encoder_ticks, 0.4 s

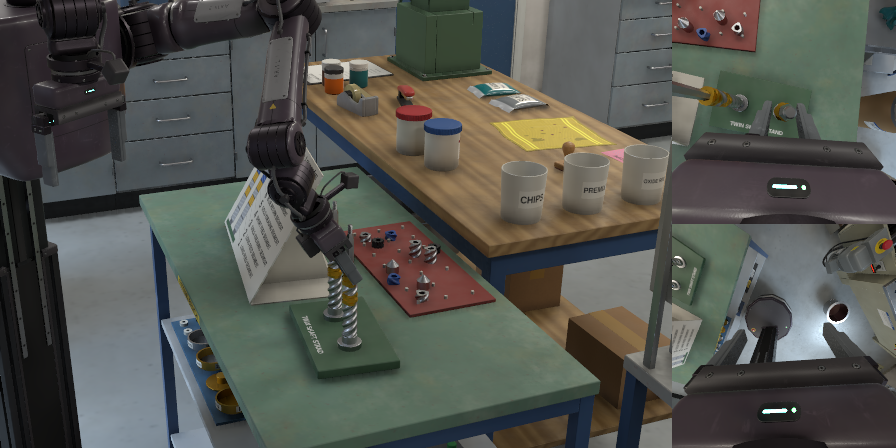R joints -19 142 48 117 -77 49 154, 396 -201 468, 0 0 -100, 0 -100 0, 110. L joints 105 19 -133 94 -70 -11 39, 541 230 171, 28 42 -86, 84 -55 0, 34. Torso joints 828. Base. Camera 1398 -1026 924, -53 75 -40, 82 58 0
1826,3659,2598,3384,1173,2604,3806,110,3248,2269,532,3113,1249,1918,2496,34,828,0,0,2048

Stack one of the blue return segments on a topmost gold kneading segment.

1826,3658,2598,3384,1173,2604,3806,110,3352,2309,584,3172,1168,1983,2478,34,828,0,0,2048
